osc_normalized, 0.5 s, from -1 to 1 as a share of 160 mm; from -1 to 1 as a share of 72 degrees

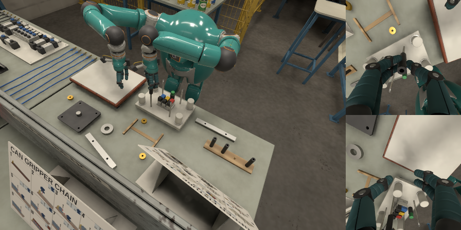R 487 -172 154, 0 -1 -100, -93 -37 1, 45, tips 0 -31 146, 12 31 147, -12 31 147. L 476 -22 190, 1 3 -100, -62 -78 -3, 7, tips 0 13 145, 12 -11 147, -12 -11 147. Base. Camera 1024 277 765, -59 -19 -79, -40 91 8

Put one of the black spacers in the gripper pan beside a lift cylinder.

[0.000, 0.000, 0.000, 0.000, 0.000, 0.000, 0.29, 0.000, 0.000, 0.000, 0.000, 0.000, 0.000, 0.000, 0.000, 0.000, 0.001, 0.000, -0.058, 0.000, 0.000, 0.000, 1.00, 0.000, 0.000, 0.000, 0.000, 0.000, 0.000, 0.000, 0.000, 0.000, 0.000, 0.000, 0.000]
